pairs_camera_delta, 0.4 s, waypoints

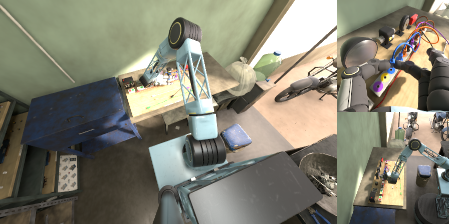R -39 -343 1100, 49 -37 79, 84 44 -32, 6, tips 0 -18 157, 30 92 178, 0 11 160, -30 92 177. Camera 850, 0 -51 -86

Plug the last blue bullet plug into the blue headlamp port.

position x=+0 y=+4 z=+6 grip=-6 thumb thumb_x=+0 thumb_y=+8 thumb_z=-3 index index_x=+0 index_y=+1 index_z=-1 middle middle_x=+0 middle_y=-14 middle_z=-8 ring ring_x=+0 ring_y=+1 ring_z=+0
